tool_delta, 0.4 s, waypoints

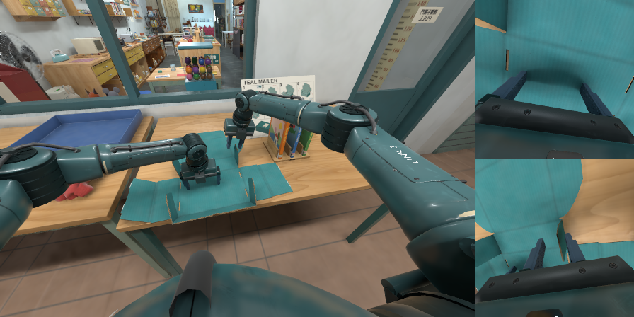R -15 400 545, -21 97 14, 96 18 23, 40. L -133 476 398, -4 98 17, 98 0 22, 105. Base. Head -11 41. Camera 492, 0 66 75, 100 0 0

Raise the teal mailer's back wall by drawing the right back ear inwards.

R434501445495497499484 L498500511499500500500 B500500500 E500500
